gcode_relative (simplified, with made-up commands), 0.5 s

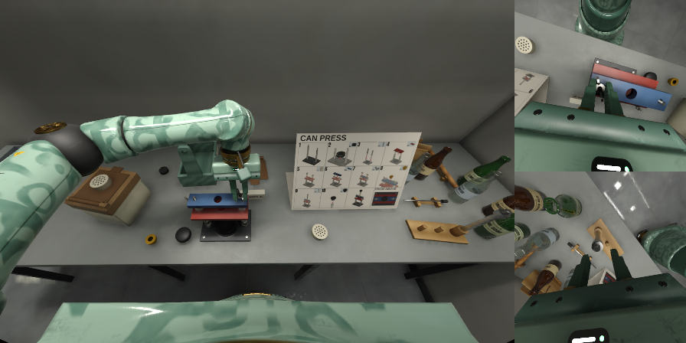R 340 -709 1013, -1 1 -100, -87 50 1, 38. L 375 47 1002, -27 -2 -96, -6 100 0, 16. Base. Head 0 52. Camera 122 0 1427, 62 0 -78, 0 -100 0

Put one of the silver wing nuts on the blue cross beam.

T2 G91 G1 X0.3 Y0.8 Z-0.1 A-0.1 B-0.2 C-16.8 S0.0
M100 (base) -0.1 0.3 0.0
